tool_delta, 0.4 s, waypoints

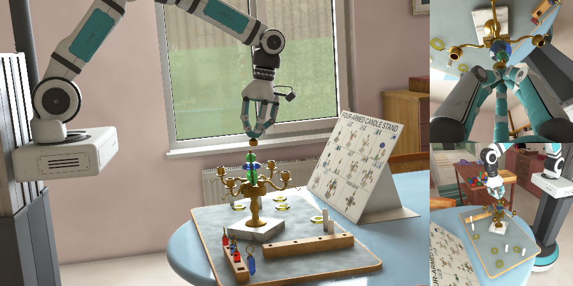R 90 238 1485, -24 97 -3, -97 -24 9, 3, tips 0 -8 145, 9 -2 146, 6 9 147, -6 8 148, -9 -2 147. Base. Camera 543, -2 17 99, 100 9 0

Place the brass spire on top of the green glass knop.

R505512507499502491497t499509495i486504491m493490493r508489492l513504492 B500499500
